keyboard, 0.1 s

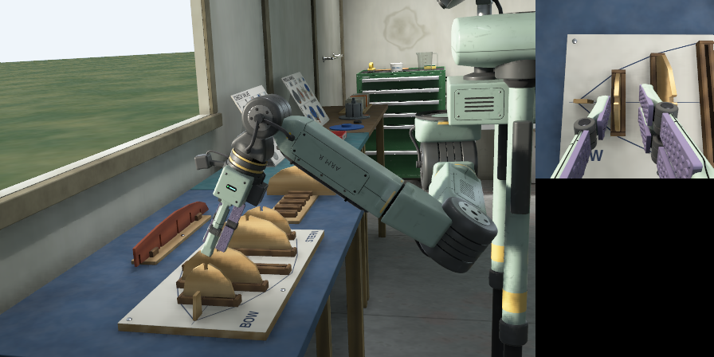R -116 351 1089, -44 89 11, 25 0 97, 30. Base. Camera 477, -1 22 98, 100 6 0

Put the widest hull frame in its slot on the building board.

> d8 r12 w18
